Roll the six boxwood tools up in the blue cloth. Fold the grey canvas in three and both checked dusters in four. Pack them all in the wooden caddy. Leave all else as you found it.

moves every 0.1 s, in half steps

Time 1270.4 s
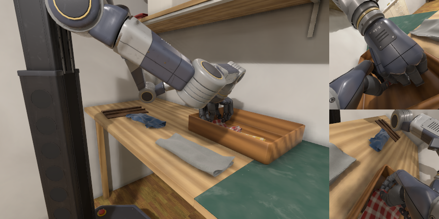C515 R551567433508599490439513578001t515542622i520557625m504559624r487554622l473556609e524514356 L570567447507599490439513578000t516458623i521444625m505443625r487448622l472447609e480541483

R499516497503500504500 L498516499504500502500
R498508499
R498502499 L498502499502500501500
hold
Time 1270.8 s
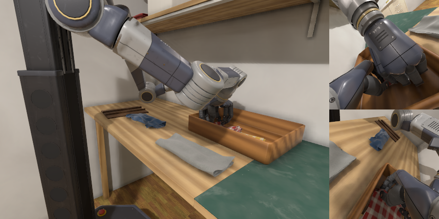C515 R551570433506599491439511578001t515542622i520557625m504559624r487554622l473556609e523515357 L570570447506599492439511578000t516458623i521444625m505443625r487448622l472447609e480541483

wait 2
Rt500502500i500497499m500499500r500502500l500502500 Lt500495498i499505498m500501499r500498500l500498500
Rt500496502i500501500m500501501r500505500l500505500 Lt499503500i500499499m499498500r500493500l499493501
Rt500491502i501504500m500503500r500508500l500506500 Lt499509501i500495500m499495501r500492500l500492500
Rt500490502i501505500m500503500l500507500 Lt499510501i500494500r500492500l500493500
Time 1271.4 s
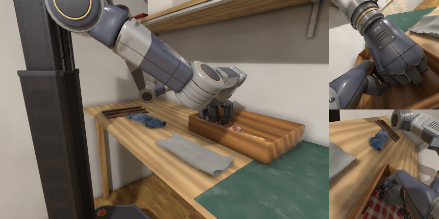C515 R551570433506599491439511578003t515540623i520558625m504559625r487557622l473559609e523515357 L570570447506599492439510578002t516460623i521444625m504442624r487444621l472443609e480541483

Rl500504500 Lr500495500l501494500
hold
Rt500499500
Rt500496500i500503500m500504500r500504500l500504500 Lt500504501i500496501m500496500r500496500l500496500
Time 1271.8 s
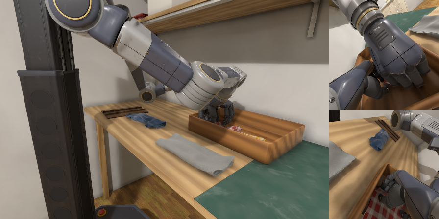C515 R551570433506599491439511578016t515532624i521562625m504562625r487562622l473564609e523515357 L570570447506599492439510578016t515469624i521438625m504438625r487438621l473435609e480541483

Rt500495500i500505500m500506500r500506500l500506500 Lt500505501i500495501m500494500r500494500l500495500
R496498498 L498496499i500496500
hold
Rt500499500 Ll500499500
Li500499500
hold
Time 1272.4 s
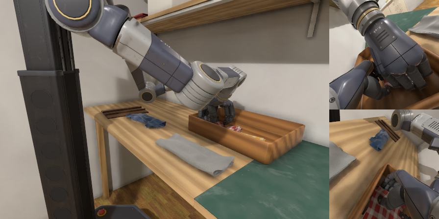C515 R551569433506599491439511578026t515527624i521567625m504568625r487568622l473570609e523515357 L570569447506599492439510578025t515473625i521433625m504432626r487432621l473431609e480541483

R498496499 L498496499
R498494499t500496500i500504500m500503500r500503500l500504500 L498494499t500503500i500498500m500498500r500498500l500497500
R498490499t500495500i500505500m500505500r500505500l500505500 L498492499t500505500i500495500m500495500r500495500l500495500
R498490499t500495500 L496490498
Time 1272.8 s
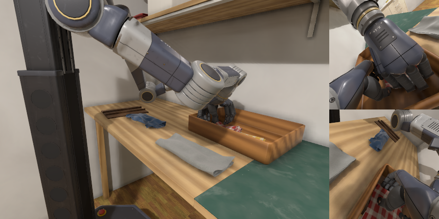C515 R551568433506599491439511578033t515523624i521571625m504571625r487572622l473574609e524515357 L570568447506599492439510578032t515477625i521430625m504429626r487429621l472427609e480541483

R498488499502500501500 L498486499
R496484498 L498484499
R498480499502500501500 L498480499502500501500
R498476499t500496500i500504500m500503500r500503500l500504500 L498476499t500502500i500498500m500499500r500498500l500498500
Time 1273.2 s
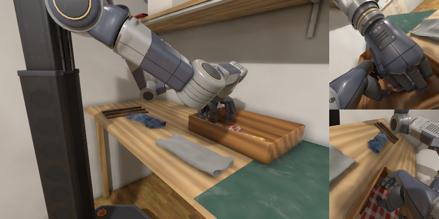C515 R551565433506600492439509578036t515521624i521572625m504573625r487573622l473575609e524515356 L570565447506600493438509578036t515478625i521428625m504427626r487427621l472426609e481541484

R498470499502500501500m500504500r500504500 L498472499502500501500t500504500i500496500m500496500r500496500l500495500
R498464499e511484496 L498464499502500501500l500496500
R496452498502500501500e513478495 L498452499e523482520
R497442496502500501500 L497442496502500501500
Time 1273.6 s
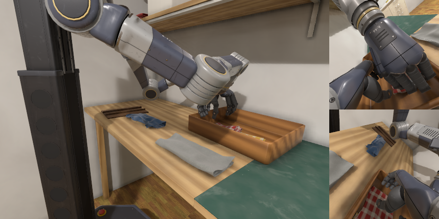C515 R551556434505600494439508579044t515518624i522576625m504577625r487577622l473579609e526512355 L570556447505600494438508578043t515482625i521424625m504424626r487423622l472422609e484538486

R499442497 L496442498
R498452499502500501500 L497452496501500503500
R498472499 L499472497
hold
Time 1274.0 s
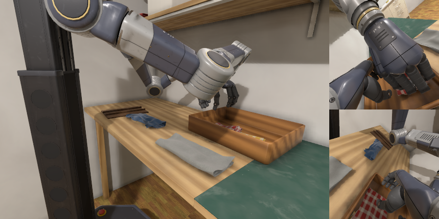C515 R551548434505600495439507579044t515518624i522576625m504577625r487577622l473579609e528508355 L570548447504600494438507578043t515482625i521424625m504424626r487423622l472422609e489535489

L498498499
hold
hold
B496494507
B489482519
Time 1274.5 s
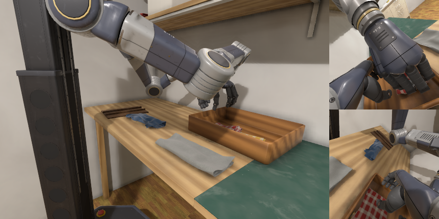C515 R551548434504600494438507578044t515518624i522576625m504577625r487577622l473579609e527508354 L570548447504600494438507578043t515482625i521424625m504424626r487423622l472422609e488535488

R494496495500500500500 B481470533
B475460543
B472453549
B471452551
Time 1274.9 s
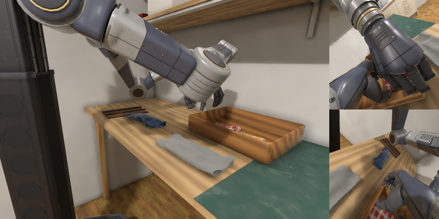C515 R534547429505600495427507568044t515518624i522576625m504577625r487577622l473579609e524508348 L551547445505600495427507568043t515482625i521424625m504424626r487423622l472422609e468535476

B473456549
B478463541
B484473529
B492486515
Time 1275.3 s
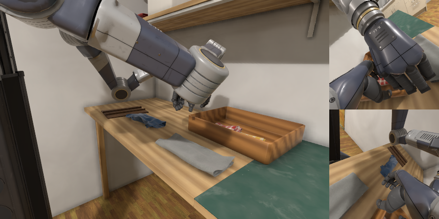C515 R523547424506600496420507560044t515518624i522576625m504577625r487577622l473579609e521508343 L538547442506600496420507560043t515482625i521424625m504424626r487423622l472422609e450535463

B498492509
B501485516
B501471530
B502457544
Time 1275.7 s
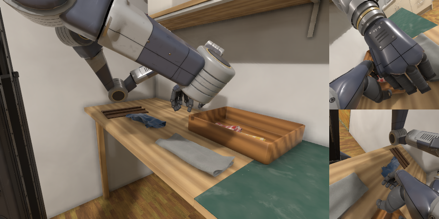C515 R522548424506600495416507554044t515518624i522576625m504577625r487577622l473579609e524508341 L536548443506600495416507554043t515482625i521424625m504424626r487423622l472422609e446535457

B502448553
B503443558
B503443558
B503448554
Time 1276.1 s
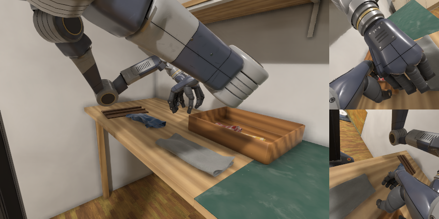C515 R520547416506600497408507539044t515518624i522576625m504577625r487577622l473579609e536508337 L531548437506600497408507539043t515482625i521424625m504424626r487423622l472422609e440535437

B503457545
B502469533
B500483518
hold
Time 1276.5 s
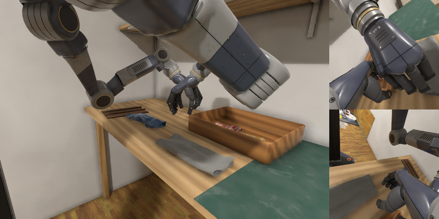C515 R520547413506600498405507531044t515518624i522576625m504577625r487577622l473579609e544508336 L529548435506600498405507531043t515482625i521424625m504424626r487423622l472422609e437535425

hold
hold
hold
hold
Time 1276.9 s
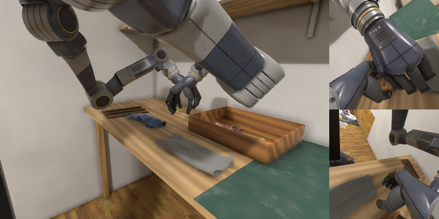C515 R519548414507600498405507531044t515518624i522576625m504577625r487577622l473579609e544508336 L528548436507600497405507531043t515482625i521424625m504424626r487423622l472422609e437535425

hold
hold
hold
hold
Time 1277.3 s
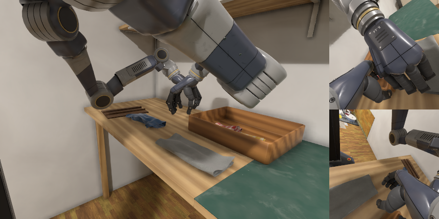C515 R520548414507600498405507531044t515518624i522576625m504577625r487577622l473579609e544508335 L528548436507600497405507531043t515482625i521424625m504424626r487423622l472422609e437535425

Le508504493
Le514508485
Le518510482
Re495506502
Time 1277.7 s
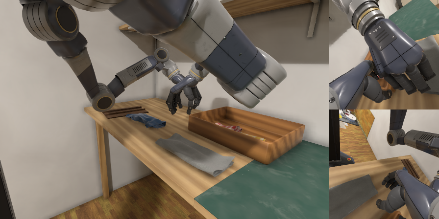C515 R520548414507600498405507531044t515518624i522576625m504577625r487577622l473579609e544508335 L528548436507600497405507531043t515482625i521424625m504424626r487423622l472422609e439536423

Re486516506
Re479524507
Re476526508
Rt500498500i499502500m500501500r500501500l500502500e475522510
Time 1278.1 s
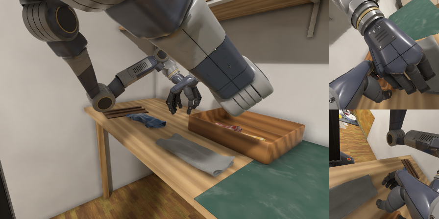C515 R519548414506600498405507531044t515518624i521576625m504577625r487577622l473579609e540513337 L528548436507600497405507531043t515482625i521424625m504424626r487423622l472422609e440537422

R505498489500506500500t500497500i499503500m500503500r500503500l500503500 L497498496500498500500t500504500i500497500m500497500r500497500l500497500
R511496477502514501500t500497500 L495498493500496500500
R517496466501520503500 L493496492501496498500
R521496461501524503500 L492496489501494498500
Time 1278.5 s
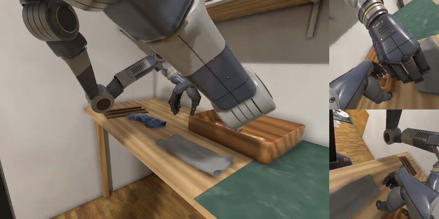C515 R522547409505600498409506542049t515515624i521579625m504579625r487580622l473581609e539518332 L527547435507600498404508528050t515486625i521421625m503421626r487420621l472419609e439537421

R523494458501526503500 L491496491500492500500
R525494454503528504500 L491496491500492500500
R525496452503532504500e504530442 L489496490500492500500
R524496451503532504500 L487496489501492498500
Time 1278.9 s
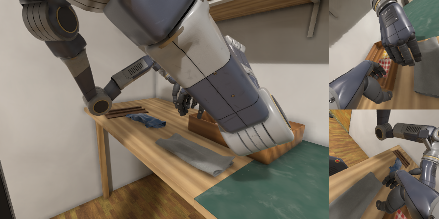C515 R528546399502600499421502562050t515515624i521579625m504580625r487580622l473581609e540525319 L525547433508600498403508522050t515486625i521421625m503421626r487420621l472419609e437539419

R522496455503532504500 L488496488501492498500
R520496459503530504500 L488498488500492500500
R521498461501530503500 L488500488498490499500
R518500462501532503500 L488500488499490497500
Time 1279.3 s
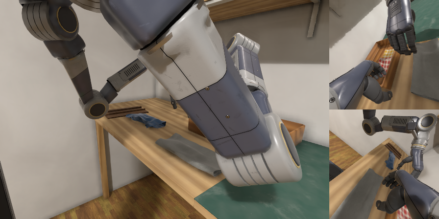C515 R533546390500600501438499579050t515515624i521579625m504580625r487580622l473581609e537532308 L522547431509600498402509515050t515486625i521421625m503421626r487420621l472419609e435542415

R516500463504532502500 L487500485501490498500
R515500460504532502500 L486502482501488498500
R515502460504532502500 L487502480499486497500
R512504461504532502500 L487502480499486497500
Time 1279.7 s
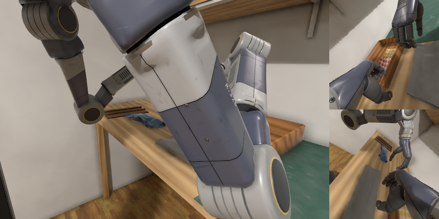C515 R536546383499600504457496590050t515515624i521579625m504580625r487580622l473581609e529539300 L520547428511599499401511507050t515486625i521421625m503421626r487420621l472419609e433545409

R511504463504532502500 L486502478499486497500
R510504465504534502500 L486504478500486496500
R507504468504534502500 L487504476502486496500
R506504470504532500500 L487504476502486496500
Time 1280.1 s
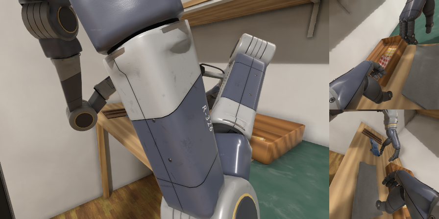C515 R538547375499600508485492598050t515515624i521579625m504580625r487580622l473581609e518545294 L517548422514599501401514495050t515486625i521421625m503421626r487420621l472419609e430548400

R503504475504530500500 L485504475499486497500
R502506479503530499500 L485506477499486497500
R500508482503532499500 L485506475502486496500
R496510485504532500500 L484508474502484496500
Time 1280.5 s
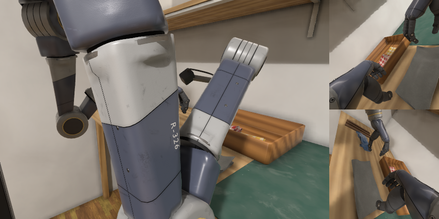C515 R539549371501599511506489599050t515515624i521579625m504580625r487580622l473581609e505549292 L515549418516599502402516485050t515486625i521421625m503421626r487420621l472419609e426550389

R494514486505530498500 L481512471502484496500
R492518485505532498500 L480518468501484498500
R489520486507532499500 L478520467499484497500
R489522486505532498500 L478522467500484496500
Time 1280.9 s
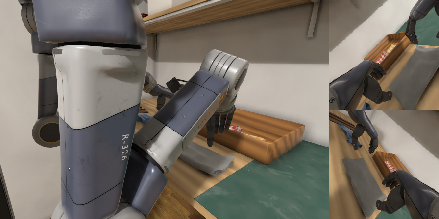C515 R537553368505599516532484593050t515515624i521579625m504580625r487580622l473581609e485550292 L510554411518598505406519472050t515486625i521421625m503421626r487420621l472419609e421550372

R489524486506532496500 L478522467502484496500
R490524488506530496500 L480522468504484497500
R490522488504526497500 L481522471502486496500
R490520488504524497500 L482520473501488498500
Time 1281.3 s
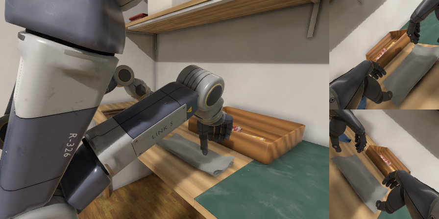C515 R536558365510598518552480583050t515515624i521579625m504580625r487580622l473581609e464546293 L506559404520598508410522461050t515486625i521421625m503421626r487420621l472419609e414544353

R491518491504520497500 L486516478501488498500
R492514494502516496500 L489512481501492498500
R495508496501510498500e479488492 L493508488501496498500e482488487
R498502499 Le491496500
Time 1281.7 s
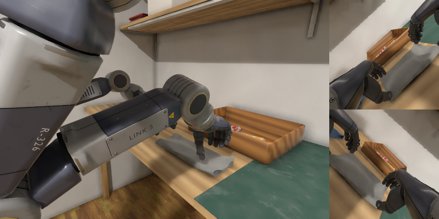C515 R534561364514597518560477577050t515515624i521579625m504580625r487580622l473581609e454542292 L504561401521597510413523457050t515486625i521421625m503421626r487420621l472419609e409539345

hold
hold
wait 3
R497500501 L499500502
hold
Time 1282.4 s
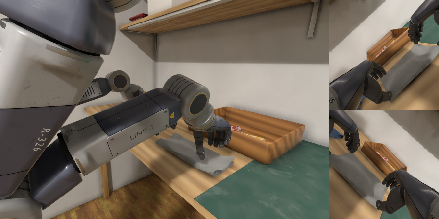C515 R535561364514597518559478577050t515515624i521579625m504580625r487580622l473581609e454542292 L504561401521597510413523457050t515486625i521421625m503421626r487420621l472419609e409539345

hold
R496508498t500502500i500499500m500499500r500498500l500499500 L496510498t500497500i500502500m501502500r500502500l500501500
R495518496500498500500t500506500i500496500m500495500r500495500l500496500 L495520497t500494500i500505500m501506500r500505500l500504500
R495526493e489494486 L493526497500502500500
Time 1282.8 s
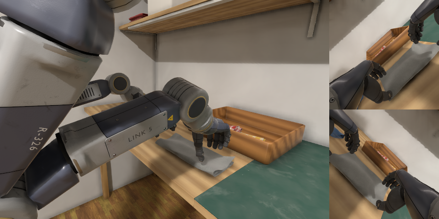C515 R534562364514597518559478577048t515515624i521578625m504579625r487579622l473581609e453541291 L504563401520597510413523457048t515485625i521422625m504422626r487421622l472419609e408538344

R495528493501498498500i500496500m500495500r500496500l500496500e495494478 L492528498i500501500m500501500r500504500l500504500
R498528495500498500500t500503500i500499500m500499500 L493528497t501492498i500504499m500502499
R499526497t500501500i500498500m500499500 L496524498t500499500i500501500m500501500
R500522500t500503499m500499500 L500524500499500502500
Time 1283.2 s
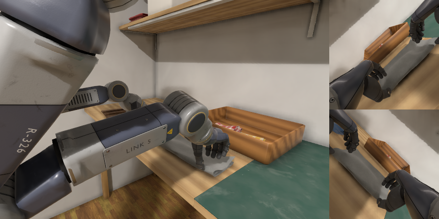C515 R534569363513597518558478578038t515521624i520574625m504574625r487574622l473576609e452540288 L503569401521597510412523458035t515477624i521427625m504426625r487426622l472424609e406537343

R497522501497500501500t500499500m500499500 L500522500
R500518500 L500516500499500502500t500501500
R500512500 L500512500
R500506500
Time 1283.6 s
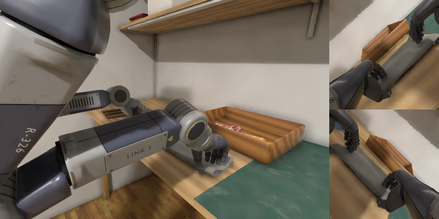C515 R534573363513598517558479579038t515521624i520573625m504573625r487574622l473576609e452540288 L503573401519598509412521458038t515479625i521426625m504427626r487426622l472424609e406537343

L500502500
hold
hold
R499500502496500505500 L500500500497500505500
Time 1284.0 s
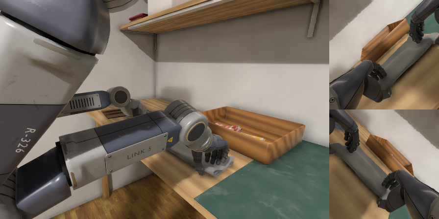C515 R534574363512598516558479579038t515520624i520573625m504573625r487574622l473576609e452540288 L503574401519598509412521458038t515479624i521426625m504427626r487426622l472424609e406537343

R499502502489500508500 L500502500495500511500
R502502501489500508500 L502502501494500513500
R502502501490500506500t500504500i501497500m500496500r500495500l500497500 L502502501494500513500t500496500i500504500m500505500r500504500l500503500
R500502500493500505500t500505500i501496500m500495500l500496500 L500502500496500509500t500495500i500505500r500505500l500504500
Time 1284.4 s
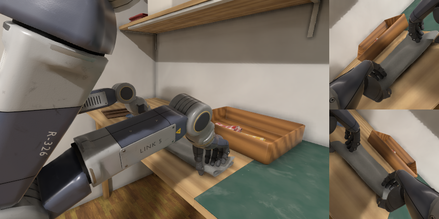C515 R534574364507599510559488580037t515521624i521572625m504572625r487573622l473576609e458543290 L503574401510599505411512457036t515479625i521427625m504428626r487427622l472424609e410541348

R500500500496500505500l500496500 L500500500497500505500t500498500i500501500m500501500r500506500l500506500
R500498500496500503500i499500500m500499500r500496500l500494500 Lt500494499i500503499m500501499r500506500l500507500
R500498500497500501500t501506499i499498500m500499500r500495500l500494500 L498500499499500502500t500497500i500504500m500504500r500503500l500502500
R498500499t501511497i500495499m500497499 L498500499499502502500t500496500r500504500l500504500
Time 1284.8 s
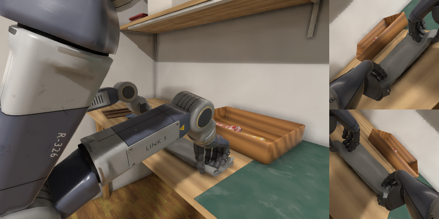C515 R534574364505600506559492580028t515526624i521570625m504569625r487567622l473569609e460545290 L503575401508600504410508457026t515473624i521431625m504431625r487434622l472432610e411542349

Rt501512497i500494499 L500500500t500497500i500503500m500505500r500502500
R498500499499500502500i500495499m500497499r500498500l500498500 L500500500499500502500t500499500i500501500m500501500r500504500l500505500
Rt500505499i500497500m500498500 Lt500494498i500504499m500502499r500504500l500504500
Ri500497500m500498500r500498500l500497500 Lt501489497i500506499m500503499
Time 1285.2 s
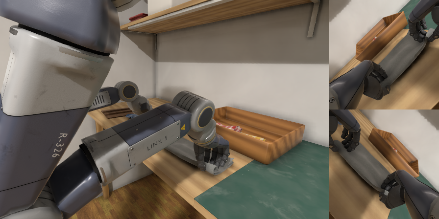C515 R534574364504600506560493580012t516537621i521563624m504565624r487564622l473566609e461545290 L503575401506600503410507457020t515470624i521434625m504435625r487438622l472436610e412543350

Rt500502500m500498500r500498500 Lt501488497i500507499l501502500
Rt500503500i500497500m500497500r500497500l500497500
Li500503499m500502499r500502500l500502500
Rt500503500i500498500m500497500r500498500l500498500 Lt499499500m500502500l500502500
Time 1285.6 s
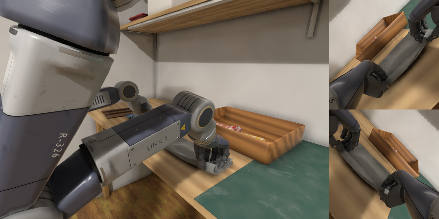C515 R534574364504600506560493580006t516541621i521560624m504562624r487561622l473563609e461545290 L503575401506600503410507457005t516459621i521441624m504438624r487440622l472438610e412543350

Rt500501500i500498500r500497500l500497500 Lt499502501i499500500r500502500l500502500
Rt500499501 Lt499503501
Rt500497501i500499500r500497500l500497500 Lt499504502i500499501r500501500l500501500
Rt499496501i500501500 Lt499504501r500501500l500501500
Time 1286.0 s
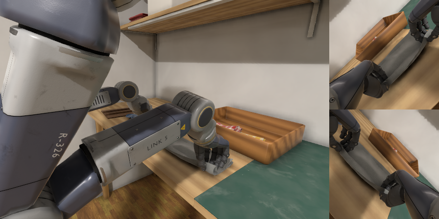C515 R534574364504600506559493580006t516539622i521559624m504560624r487558622l473559609e461545290 L503575401506600503410507457008t515463623i521440625m504439625r487442622l473440610e412542350

Rt499496501 Ll500501500
Rm500500501 Lr500502500l500502500
Rt500497501i500501501 Lt500501501
Lt500501501i500499501
Rt500498501
Rr500499500l500499500 Li500499500
Lr500501500l500501500
Rt500504499i500498499m500498499 Lt501496499i500502499m500502500
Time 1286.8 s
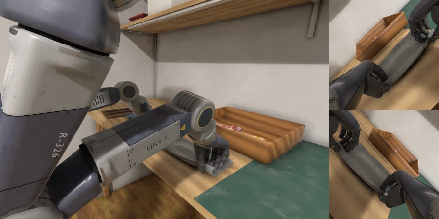C515 R534574364504600506559493580012t515534624i521561625m504560625r487556622l473558609e461545290 L503575401506600503410507457011t515466624i521439625m504440625r487444622l472443610e412542350

Rt501509497i500495498m500497499r500499500 Lt501491498i500504499m500503500
Rt501512496i500494498m500496499 Lt501488496i500506498m500504499
hold
Li500504499r500501500l500501500
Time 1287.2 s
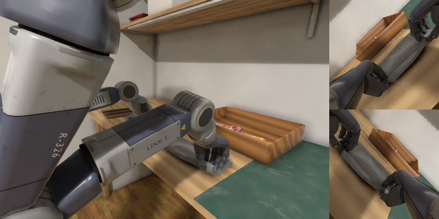C515 R534574364504600506559493580002t516541622i521558624m504558625r487555622l473558609e461545290 L503575401506600503410507457000t516458622i521443624m504443624r487446622l472444609e412542350

hold
Rl500499500
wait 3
Lm500502500
hold
Ri500496499
Lt501494498
Rr500499500
hold
Li500504499
hold
hold
R498494499501500498500 L498494499501500498500r500501500
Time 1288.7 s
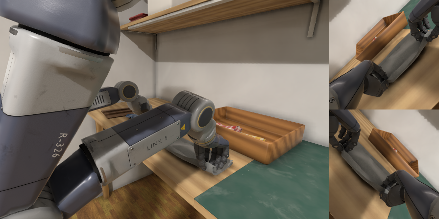C515 R534574364504600506559493580002t516541622i521557624m504558625r487555622l473557609e461545290 L503574401507600503410507457000t516458622i521443624m504443624r487446621l472444609e412542350

R498486499504500497500 L498486499503500495500
R498482499506500496500 L498482499503500493500m500502499l500501500
R501480498507500495500 L498480499503500493500t500494498i499504499
R501476498508500493500 L500476500503500493500
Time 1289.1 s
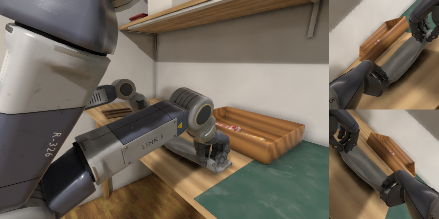C515 R534570364508599511559487580001t516541622i521557624m504558625r487555622l473557609e459544290 L503571401512599505410513457000t516458622i521443625m504444624r487447621l472445609e410541349

R500474500508500493500 L500474500504500491500
R502472501508500493500 L502472501505500489500
R504472502510500494500 L502472501506500487500
R502476501510500494500 L502476501505500489500
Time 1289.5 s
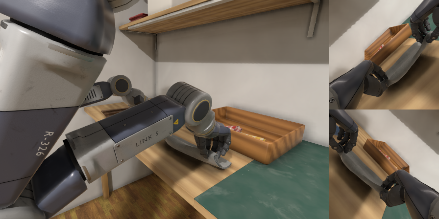C515 R535564364513598517558479578001t516541622i521557624m504558625r487555622l473557609e457543289 L504565402520598509412522458000t516458622i521443625m504444624r487447621l472445609e408540347

R502482501507500495500 L502482501503500493500
R500490500 L499490502
hold
hold
hold
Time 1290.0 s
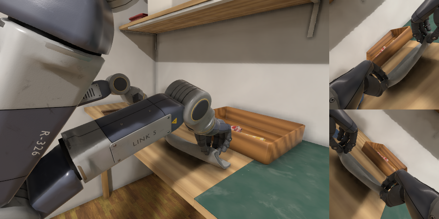C515 R535563365514597519558476578001t516541622i521557624m504558625r487554622l473557609e456542289 L504563402522597510412524458000t516458622i521443625m504444624r487447621l472445609e408539346

R504488502504500495500 L504488502503500495500
R509474504511500492500 L509474504505500489500
R512466503513502491500 L513466506507502486500e500498496
R513464506514502489500 L514462507509502482500
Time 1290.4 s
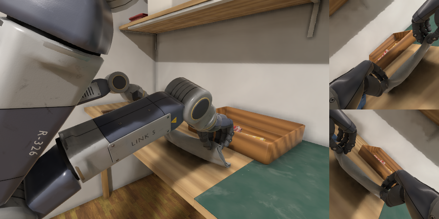C515 R537558366519595525557468576001t516541622i521557624m504558625r487554622l473557609e455542288 L506558403528595513414531460000t516458622i521443625m504444624r487447621l472445609e407539346

R514462507514502489500m500498499 L515460510509502482500
R514460507514502489500e500500504 L517460511508502484500
R517460506514502489500e502502505 L517460511507502486500
R516460508513502491500e509504504 L518460509507502486500
